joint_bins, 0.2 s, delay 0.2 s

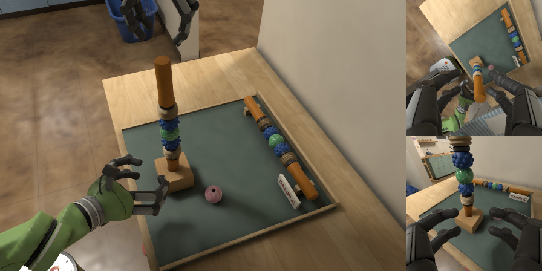R joints -2 -21 26 97 56 -53 59, 574 -65 151, 78 50 -37, 54 -84 0, 50, tips 19 -33 132, 18 33 132, -18 33 132, -18 -32 132. L joints -14 66 43 8 69 -159 -131, 657 58 412, 0 0 -100, 83 -56 0, 50, tips 18 33 146, 18 -33 146, -18 -34 146, -18 33 146. Torso joints 793. Base. Camera 541 -460 731, 23 61 -76, 94 -35 1

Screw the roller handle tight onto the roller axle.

done
